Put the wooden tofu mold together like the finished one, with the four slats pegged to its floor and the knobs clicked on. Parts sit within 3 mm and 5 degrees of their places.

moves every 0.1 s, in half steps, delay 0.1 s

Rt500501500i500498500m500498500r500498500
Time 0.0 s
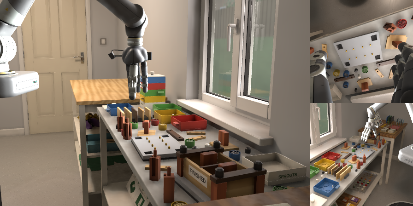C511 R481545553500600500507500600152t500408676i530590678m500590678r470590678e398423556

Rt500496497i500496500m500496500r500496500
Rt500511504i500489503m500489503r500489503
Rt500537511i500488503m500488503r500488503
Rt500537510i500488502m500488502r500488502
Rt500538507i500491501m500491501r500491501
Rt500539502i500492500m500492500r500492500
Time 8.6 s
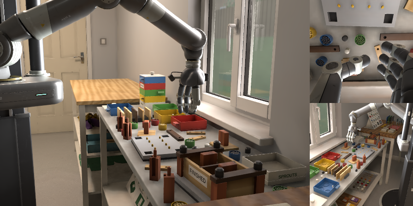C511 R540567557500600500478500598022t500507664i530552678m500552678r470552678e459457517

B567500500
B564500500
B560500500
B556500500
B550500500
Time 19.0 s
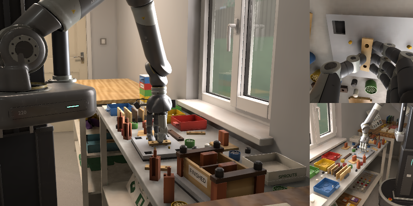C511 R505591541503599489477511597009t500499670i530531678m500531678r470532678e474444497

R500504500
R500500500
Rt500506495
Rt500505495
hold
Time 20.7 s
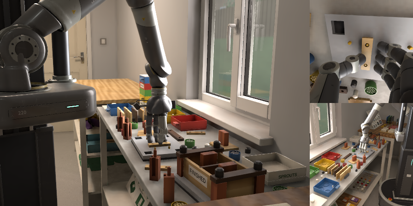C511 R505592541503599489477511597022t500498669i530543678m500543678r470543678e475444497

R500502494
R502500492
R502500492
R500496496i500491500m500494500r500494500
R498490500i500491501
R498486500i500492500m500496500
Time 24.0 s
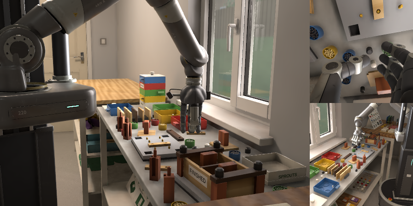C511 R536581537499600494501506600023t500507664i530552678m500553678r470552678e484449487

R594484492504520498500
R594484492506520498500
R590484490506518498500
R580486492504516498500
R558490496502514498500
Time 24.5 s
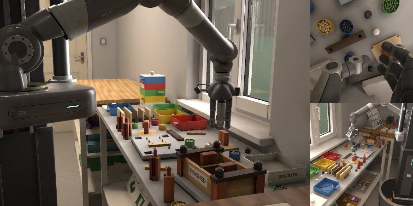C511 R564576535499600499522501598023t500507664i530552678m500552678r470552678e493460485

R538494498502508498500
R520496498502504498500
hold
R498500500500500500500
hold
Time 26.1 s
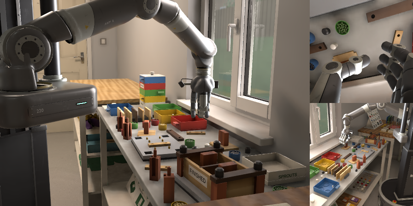C511 R548575577500600500501500600023t500507664i530552678m500552678r470552678e487466509

R500500498 B500500546
B500500531
R502500496 B500500515
R504500496
hold
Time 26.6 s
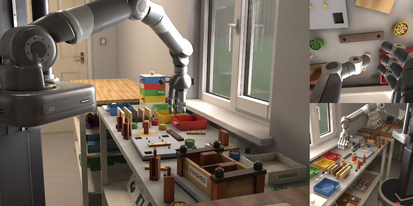C511 R529575598500600500486500599023t500507664i530552678m500552678r470552678e479466522

hold
hold
R510508500502502500500
R522516500504504500500
R538528500508508500500
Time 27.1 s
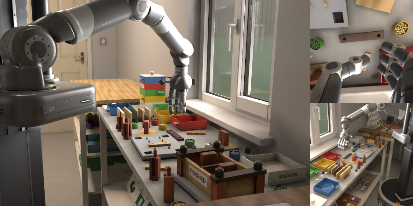C511 R530576597500600500487499599023t500507664i530552678m500552678r470552678e480467522

R548536500512510500500
R556542500512512502500
R562542502514512500500
R560542502514512500500
R554536500512512500500
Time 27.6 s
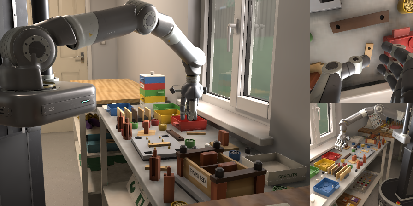C511 R544586598499600510496490599023t500507664i530553678m500552678r470552678e487479520

R542526500510508498500
R530516500506504498500
R514506500
R504504500
hold
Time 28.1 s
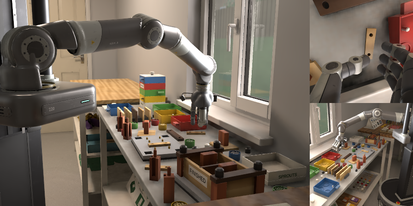C511 R554593598500599516503484599022t500507664i530553678m500552678r470552678e491490518

hold
hold
hold
R498498500
R498498502
hold
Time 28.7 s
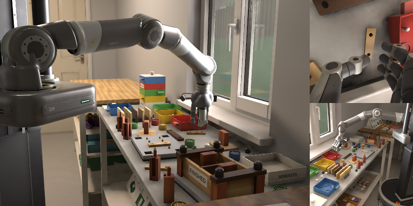C511 R554593598500599517503483599022t500507664i530553678m500552678r470552678e491489518

hold
hold
R500518498
R500538498
R498542500
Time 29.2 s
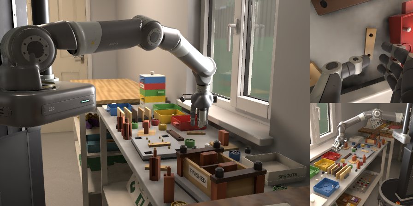C511 R554595598500599517503483599022t500507664i530553678m500552678r470552678e491491518

R500532500
R500516500
hold
hold
hold
R500500498i500488500m500489501r500489501
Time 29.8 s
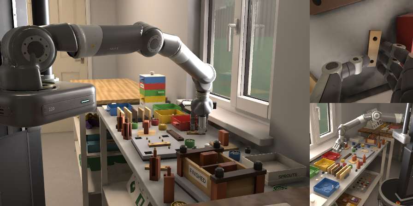C511 R554601598500599517503483599022t500507664i530553678m500552678r470552678e491496519

Rm500489500
Ri500488500m500489500r500489500
Ri500489500m500489500r500489500
Rt500498503i500489500m500489500r500488499
Rt500497504i500488499m500488499r500487498
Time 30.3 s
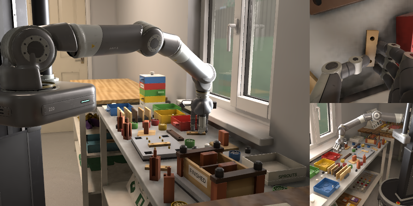C511 R554600598501599517503483599012t500506665i530540679m500541679r470541679e491496519

Rt500498504m500489499r500486498
Rt500499503m500490498r500486497
Rt500502501r500487497
hold
hold
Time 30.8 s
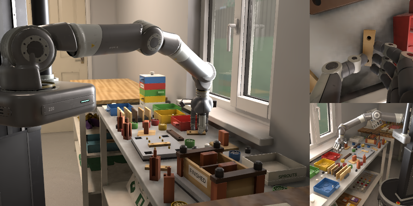C511 R554599599501598518502482598009t500502670i530534678m500535678r470534678e491495519

R498502494
R498488494
R496462496
R494436496498504500500t500505497i500496500r500497502
R486436482496520500500t500506496i500495499m500495499r500495502
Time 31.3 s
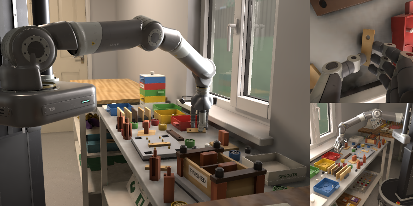C511 R554594598500599517503483599009t500499672i530532678m500531677r470529677e491491518

R478454466496538500500t500506495i500494499m500494499r500494502
R476474452494558502500i500493499m500493499
R472490444492572504500r500493499
R462500440490578506500t500507494m500494499r500495497
R452502438492580506500
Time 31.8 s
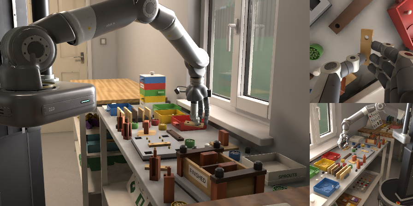C511 R547585586506599510550489586008t500497672i530529678m500529677r470528680e487469515

R444500438494580506500
R440500438494580508500
R434500444494580510500
R430500450496580510500
R428500456498580510500
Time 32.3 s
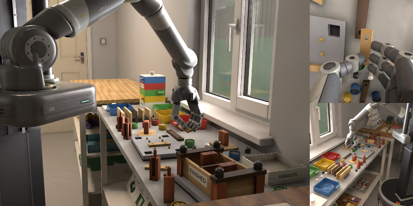C511 R531586570503600501596497527008t500497671i530528678m500528677r470527678e476454516

R428500462500580510500
R428500468500578510500
R430498474502578510500
R434498480504578510500
R438498482504580510500
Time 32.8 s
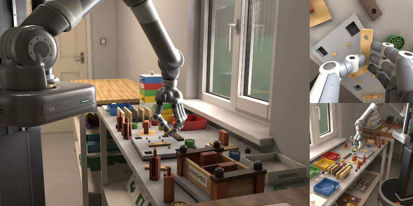C511 R511585561495600504588506453008t500497671i530528678m500528677r470527678e466443515

R446498486506578508500
R452498490506574506500
R464498490504564504500
R474498494504550504500
R484498496504536502500
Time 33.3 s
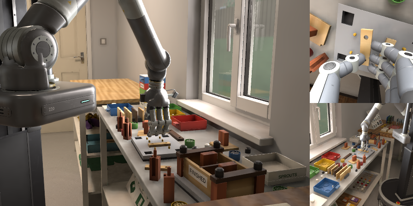C511 R498585558495599513539514409008t500497671i530528678m500528677r470527678e458436514

R492498496504524502500
R494500496502514500500
R498500498500504500500
hold
hold
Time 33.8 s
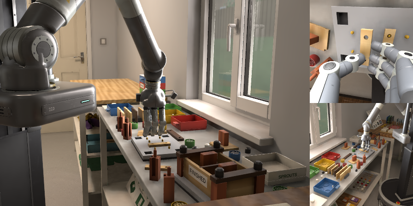C511 R497585557497599515523516404008t500497671i530528678m500528677r470527678e456434513

R500504500498500500500
R498510500496502502500
R498520502496502502500
R500524502
R500516500
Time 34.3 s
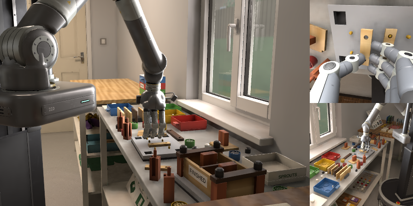C511 R496588557496599513522514404008t500497671i530528678m500528677r470527678e456436515

hold
R500500500
hold
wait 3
R500500500498500500500
R500502500496500500500
